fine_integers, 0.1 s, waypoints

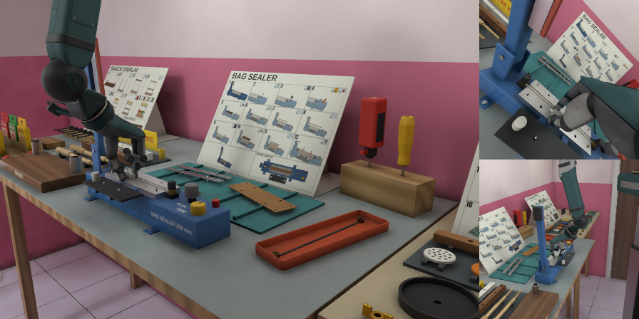R 355 -271 882, 5 -1 -100, 68 -73 4, 3, tips 15 33 124, 15 60 126, 7 43 68. Base. Camera -499 -459 1138, 96 -5 -26, -6 -100 -1
35545,-27119,88163,28967,11426,643,335,1539,3339,12444,1547,6002,12598,678,4346,6846,0,0,0

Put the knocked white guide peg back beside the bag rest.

35512,-27117,88104,29867,9527,2100,6,1569,3915,12324,1632,5421,12445,678,4444,6750,16,-3,5
